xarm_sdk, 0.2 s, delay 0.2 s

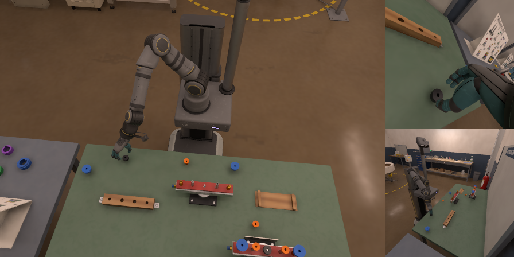R 395 -303 51, 0 0 -100, 72 -70 0, 39, tips 13 13 104, 18 65 105, 3 66 105. Base. Camera 900 58 1109, -54 -5 -84, -11 99 1
arm.set_servo_cartesian([395.0, -303.0, 51.5, -180.0, -0.2, 45.8])
arm.set_gripper_position(416)
arm.move_thumb(12.9, 13.3, 104.2)
arm.move_index(17.5, 65.2, 104.9)
arm.move_middle(3.1, 65.6, 104.8)
base.move(0.0, 0.0, 0.0)

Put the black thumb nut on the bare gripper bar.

arm.set_servo_cartesian([395.5, -303.9, 17.2, -179.9, -0.2, 45.8])
arm.set_gripper_position(317)
arm.move_thumb(12.9, 18.3, 104.2)
arm.move_index(17.5, 60.2, 104.9)
arm.move_middle(3.1, 61.5, 104.8)
base.move(0.1, 0.1, 0.0)
